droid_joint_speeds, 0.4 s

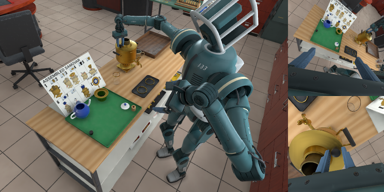R joints 34 88 -37 63 -90 87 -130, 335 -686 268, -1 0 -100, 97 24 -1, 31. L joints 69 64 -28 124 -66 82 24, 373 171 533, 28 -69 -66, -69 -62 36, 110. Torso joints 492. Base. Camera 648 611 1056, -28 -64 -72, -94 33 7

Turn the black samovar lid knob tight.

[0.00, 0.00, 0.00, 0.00, 0.00, 0.00, 0.12, 0.88, 0.00, 0.00, 0.00, 0.00, 0.00, 0.00, 0.00, 0.00, 0.000, 0.000, 0.000, 0.000]
